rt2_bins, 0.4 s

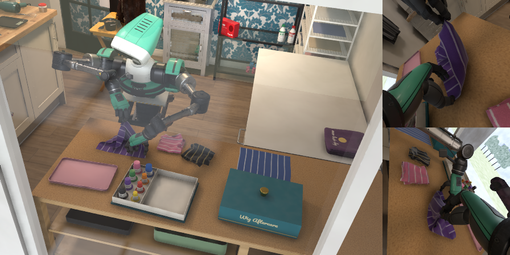R 532 50 930, 0 0 -100, 67 74 0, 0, tips 16 41 125, 24 47 124, 8 51 126, -10 43 56, -22 42 51. L 629 149 820, -2 2 -100, -3 100 2, 50, tips 15 -14 124, 24 -79 125, 7 -79 125, -10 -40 66, -22 -39 59. Base. Camera 1950 592 1993, -80 -12 -59, -19 98 7

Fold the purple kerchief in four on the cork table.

0 128 128 128 128 128 128 255 128 128 128 128 128 128 128 128 128 128 128 128 128 128 128 127 128 128 126 128 134 122 128 128 128 128 128 128 128 128 128 128 128 128 128 128 128 128 128 128
